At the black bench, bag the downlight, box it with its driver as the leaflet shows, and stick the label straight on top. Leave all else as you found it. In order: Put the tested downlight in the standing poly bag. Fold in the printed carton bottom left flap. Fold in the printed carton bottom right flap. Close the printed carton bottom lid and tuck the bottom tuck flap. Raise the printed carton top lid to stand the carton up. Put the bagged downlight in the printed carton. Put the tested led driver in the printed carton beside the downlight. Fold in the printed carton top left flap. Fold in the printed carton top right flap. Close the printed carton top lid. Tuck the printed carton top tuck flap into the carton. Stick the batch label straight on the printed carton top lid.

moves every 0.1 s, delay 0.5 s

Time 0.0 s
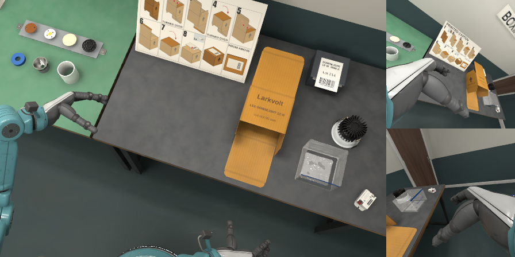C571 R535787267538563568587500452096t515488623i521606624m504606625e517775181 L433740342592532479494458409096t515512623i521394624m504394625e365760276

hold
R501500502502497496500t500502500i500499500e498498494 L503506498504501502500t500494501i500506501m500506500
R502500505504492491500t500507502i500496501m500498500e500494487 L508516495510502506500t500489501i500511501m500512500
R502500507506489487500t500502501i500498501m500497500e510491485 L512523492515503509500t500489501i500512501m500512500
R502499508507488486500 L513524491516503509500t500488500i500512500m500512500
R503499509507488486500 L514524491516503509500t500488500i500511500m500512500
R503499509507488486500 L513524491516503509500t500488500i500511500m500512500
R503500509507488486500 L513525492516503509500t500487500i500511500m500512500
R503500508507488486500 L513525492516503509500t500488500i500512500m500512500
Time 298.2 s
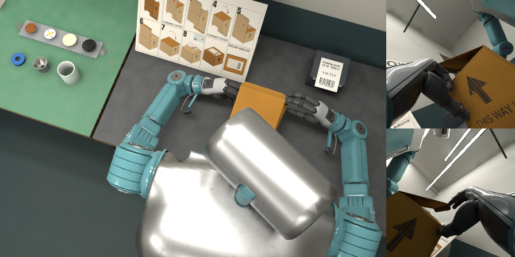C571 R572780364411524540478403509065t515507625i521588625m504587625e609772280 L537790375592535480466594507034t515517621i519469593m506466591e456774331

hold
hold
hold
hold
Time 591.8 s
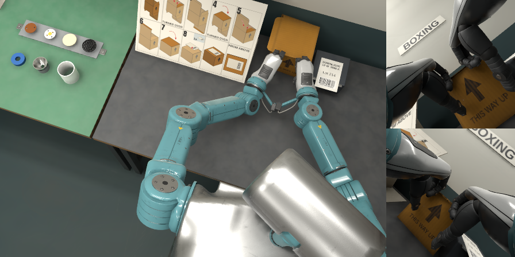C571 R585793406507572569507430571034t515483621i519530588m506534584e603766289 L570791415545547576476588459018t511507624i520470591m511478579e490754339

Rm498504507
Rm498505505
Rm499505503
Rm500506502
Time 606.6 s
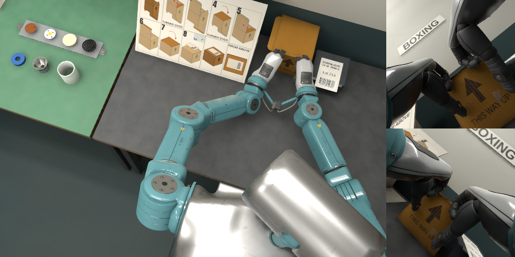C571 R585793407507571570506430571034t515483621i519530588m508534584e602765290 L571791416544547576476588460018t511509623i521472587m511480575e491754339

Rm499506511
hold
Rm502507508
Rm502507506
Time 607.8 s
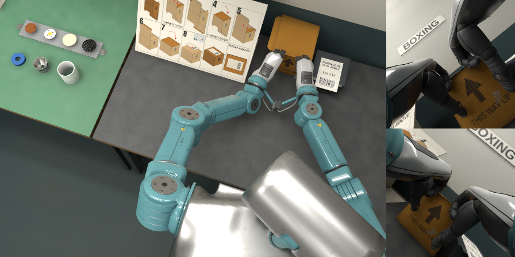C571 R585793408507571570507430571033t515483621i519530588m507533583e603764290 L571791417544547577476588460019t511510623i521472586m511480575e492754339

hold
hold
R505510512m501506511 L503510514
R505510513m502506510 L503510515
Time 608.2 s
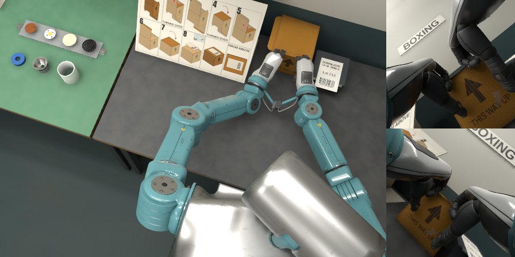C571 R585793408507571570507430571033t515483621i519530588m505532584e603764290 L571791417544547577476588460019t511510623i521472586m511480575e492754339

Re501491509
R506510513m502507508 Lm500500501
Rm501507507 L503510515
Rm500507506
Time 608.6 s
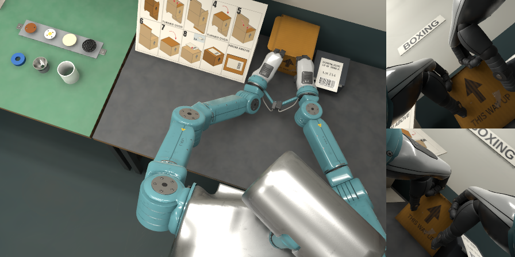C571 R585793408507571570507430571033t515483621i519530588m504532586e603764290 L571791417544547577476588460019t511510623i521472586m511480575e492754339

Rm497506507 Lm500499500
Li500499502
Rm497506510 Li500499501
Rm498506511
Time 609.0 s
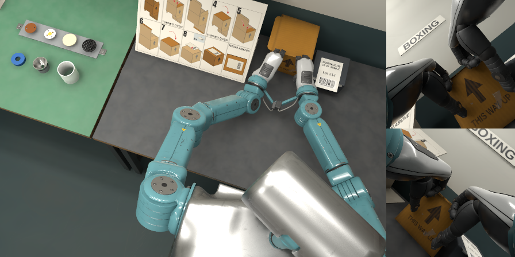C571 R585793408507571570507430571032t515483621i519530588m508531585e604763291 L571790417544546577476589460019t511511623i521472586m511480575e493754338

hold
hold
Rm501506511 Lm500500501
Rm502506510
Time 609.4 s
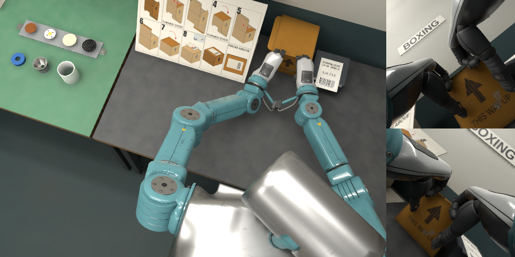C571 R585793408507571570507430571032t515483621i519530588m505531583e604763291 L571790417544546577476589460019t511511623i521473586m511480574e493754338

hold
Rm502506509
Rm502506508
Rm501507507
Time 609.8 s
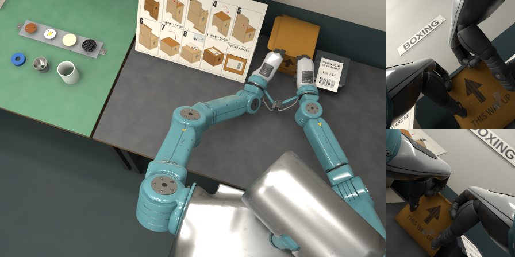C571 R585793408507571570507430571032t515483621i519530588m504530584e604763291 L571790417544546577476589460020t511511623i521472585m511480574e493754338

Rm500507506
Rm498506506
Rm497506507
Rm497505509
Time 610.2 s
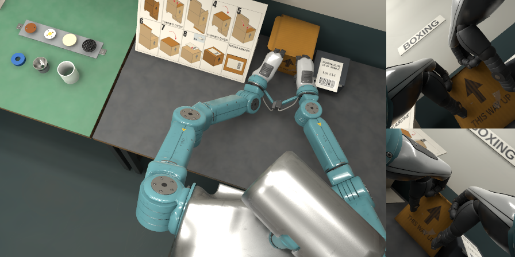C571 R585793408507571570507430571032t515483621i519530588m507530585e604763291 L571790417544547577476589460020t511511623i521473585m511481574e493754338

Rm497505511
hold
hold
Rm501506510
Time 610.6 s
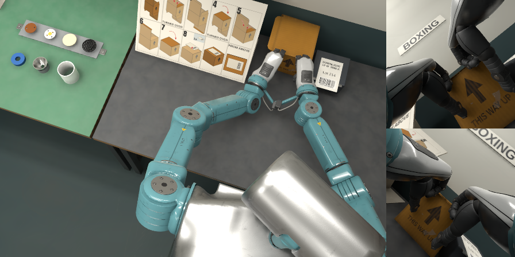C571 R585793408507571570507430571032t515483621i519530588m507531582e604763291 L571790417544547577476589460020t511511623i521473585m511481574e493754338

Rm503506510
hold
Rm502506509 Li500500501
Rm501506508
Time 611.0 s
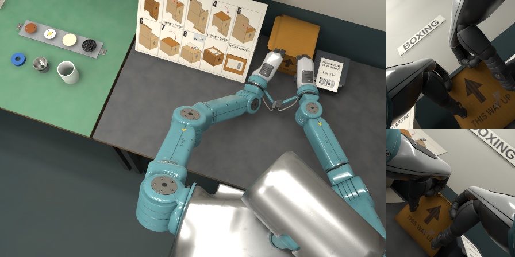C571 R586793408507571570507430571032t515483621i519530588m503530584e604763291 L571790417544547577476589460020t511511623i521473585m511481574e493754338

Rm500506507
Rm499506506
Rm497506506
hold
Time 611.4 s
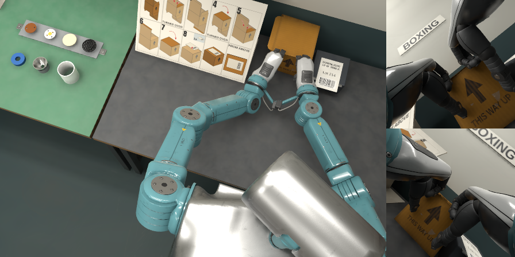C571 R585793408507571570507430571032t515483621i519530588m507530584e604763291 L571790417544547577476589460020t511511623i521473585m511481574e493754338

Rm497506508 Li500499501
Rm498506510 Lm500500501
Rm499505511 Lm500500501
Rm501505511 Lm500499500
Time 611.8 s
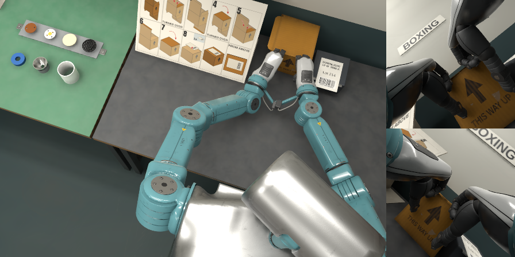C571 R585793408507571570507430571032t515483621i519530588m507530583e604763291 L571790417544547577476589460020t511511623i521473585m511481574e493754338

Rm503506511 Lm500499500
hold
hold
Rm501506509
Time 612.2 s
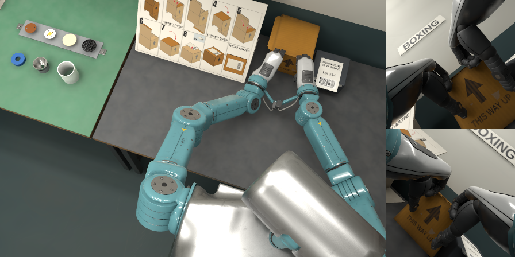C571 R586793408507571570507430571032t515483621i519530588m503530583e604763291 L571790417544547577476588460020t511511623i521473585m511481574e493754338

Rm501506508
Rm500506507
Rm498506507
Rm497506506
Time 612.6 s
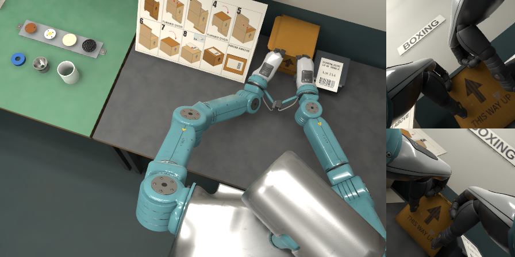C571 R585793408507571570507430571032t515483621i519530588m506530584e604763291 L571790417544547577476588460020t511511623i521473585m511480574e493753338

Rm497506507
Rm497506508
Rm498506510
Rm500505511
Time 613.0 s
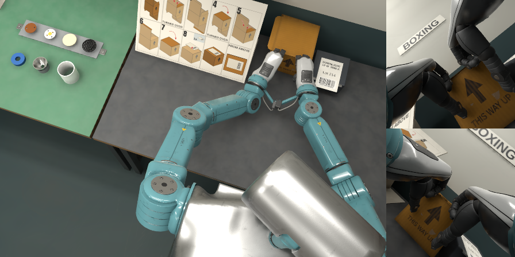C571 R585793408507571570506430571032t515483621i519530588m508530583e604763292 L571790417544547577476588460020t511511623i521473585m511480574e493753338

Rm502505511
hold
Rm502506510
Rm502506509
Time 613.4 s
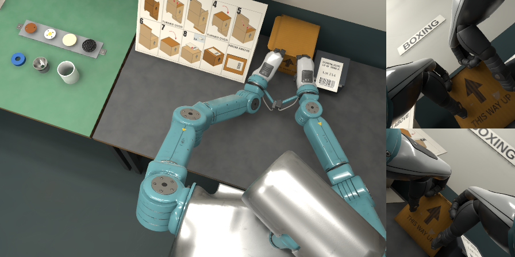C571 R586793408507571570507430571032t515483621i519530588m503531582e604763291 L571790417544547577476588460020t511511623i521473585m511480574e493753338

Rm502506508
hold
Rm499506506
R506511509m497506506 L502511512
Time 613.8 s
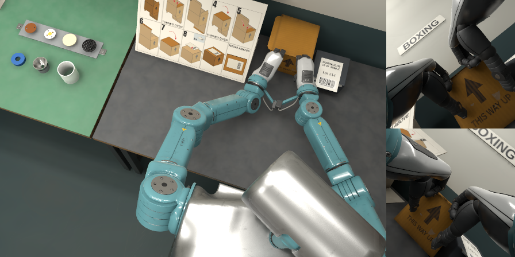C571 R585793408507571570507430571032t515483621i519530588m505530584e604763291 L571790417544547577476588460020t511511623i521473585m511480574e493753338

R506511507m497506505 L502511511
Rm497506507
Rm498506508 L502510511
Rm499506510
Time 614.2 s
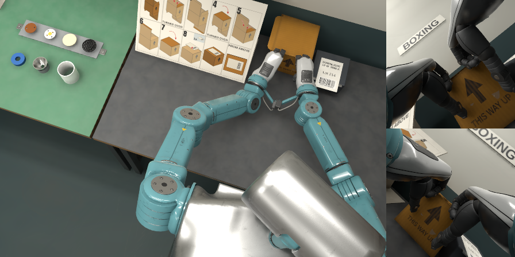C571 R585793408507571570506430571032t515483621i519531588m508530584e604763292 L571790417544547577476588460020t511511623i521473585m511480574e493753338

Rm501506511
Rm502506511
R504510509m502506511
Rm502506510
